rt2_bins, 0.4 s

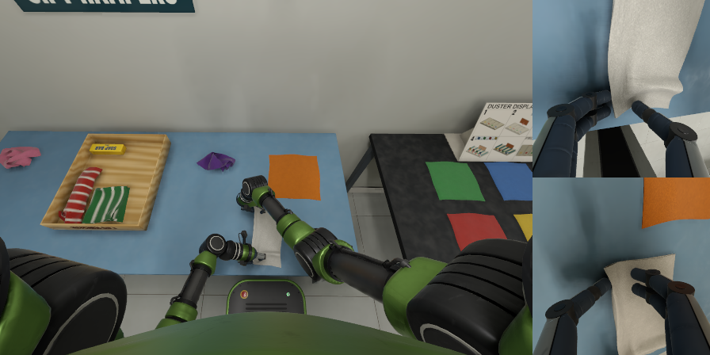R 475 43 30, -1 -29 -96, -2 -96 29, 26, tips 0 -22 145, 12 21 147, -12 21 146. L 261 47 29, -1 -30 -96, -2 -96 30, 27, tips 0 23 145, 12 -21 147, -12 -21 146. Base. Head 0 60. Camera 99 1 989, 49 0 -87, 0 -100 0

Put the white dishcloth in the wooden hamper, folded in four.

0 126 128 143 144 127 128 178 128 126 128 128 131 128 128 130 128 128 131 141 143 128 128 186 128 129 128 128 128 128 128 127 128 128 128 128 128 128
